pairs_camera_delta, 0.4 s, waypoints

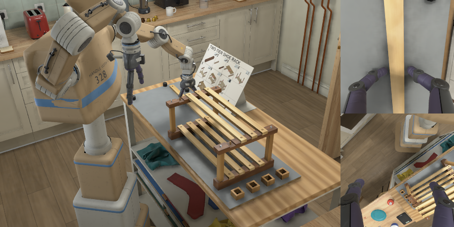R -119 -81 1341, 5 85 53, 20 -53 83, 126, tips 0 -74 146, 0 74 147. L 105 -74 2252, 5 85 53, 90 -26 34, 39, tips 0 28 146, 0 -27 147. Base. Camera 1161, -5 -85 -53

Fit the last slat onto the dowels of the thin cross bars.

R: position x=+0 y=+0 z=+0 rotation rx=+0.1 ry=+0.0 rz=+0.0 index index_x=+0 index_y=+0 index_z=+0 | L: position x=+0 y=+1 z=+1 rotation rx=+0.0 ry=-0.1 rz=+0.1 grip=-14 thumb thumb_x=+0 thumb_y=-8 thumb_z=+0 index index_x=+0 index_y=+8 index_z=+0 | base forward=+0 left=+0 turn_left=+0.0
